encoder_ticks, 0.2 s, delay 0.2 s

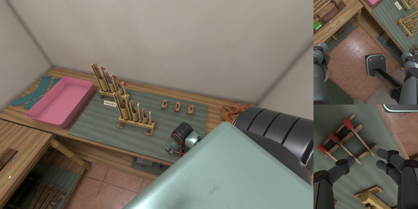R joints -28 18 112 14 -77 -86, 292 -315 88, 11 -2 -99, -5 100 -3, 37, tips 0 -28 146, 12 27 147, -12 27 146. L joints 34 114 113 -54 87 -74, 386 398 720, 39 -19 -90, -16 -98 14, 126, tips 0 75 145, 12 -74 147, -12 -74 147. Torso joints 902. Base. Head -38 52. Camera 111 -45 877, 49 -38 -78, -61 -79 0
1735,2255,3317,2208,1175,1069,37,0,-28,146,12,27,147,-12,27,146,2438,3340,3337,1433,3038,1203,126,0,75,145,12,-74,147,-12,-74,147,902,0,0,2048,1618,2635

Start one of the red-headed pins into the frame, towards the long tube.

1672,2093,3325,1906,1264,746,37,0,-28,145,12,26,147,-12,27,146,2437,3341,3337,1434,3037,1203,126,0,75,145,12,-74,147,-12,-74,147,902,0,0,2048,1618,2635
